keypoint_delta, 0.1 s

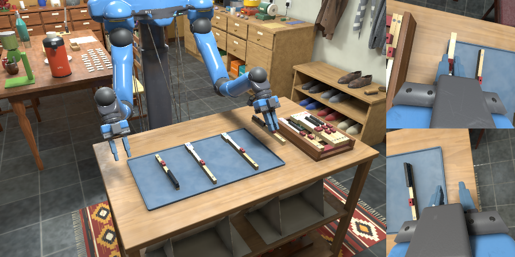R -270 647 874, 27 79 -55, -90 0 -44, 34. L 311 646 1045, 26 78 -57, -91 0 -41, 12. Base. Camera 775, -1 52 85, 100 2 0

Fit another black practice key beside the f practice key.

R500500500 L552499512510500504488500494 B500500500
